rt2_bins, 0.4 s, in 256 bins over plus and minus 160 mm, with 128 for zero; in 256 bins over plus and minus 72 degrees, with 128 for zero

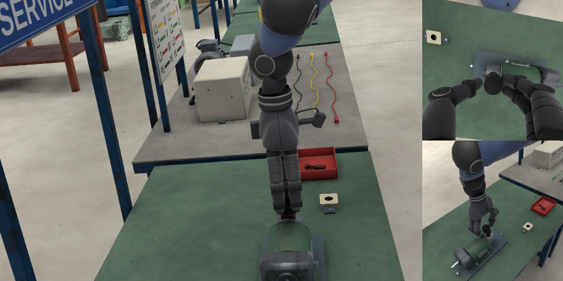R 808 41 145, -1 -1 -100, -10 99 -1, 41, tips 0 -32 176, 15 31 178, -15 32 178. Base. Camera 733 1033 667, 18 -91 -37, -98 -14 -14

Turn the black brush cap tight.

0 130 129 128 129 128 205 187 128 128 128 128 128 128 128 128 128 128 128 128
